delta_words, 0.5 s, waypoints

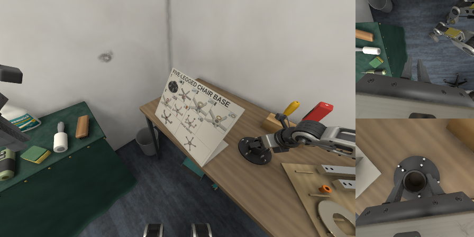R 375 475 292, -5 92 38, 99 0 13, 59. L -360 229 148, 1 100 0, 46 0 -89, 14. Base. Head 0 46. Camera 530, 0 72 69, 100 0 0

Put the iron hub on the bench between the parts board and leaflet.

R up 1 tipaway 0 open 23 L near 1 tipaway 0 B500500500
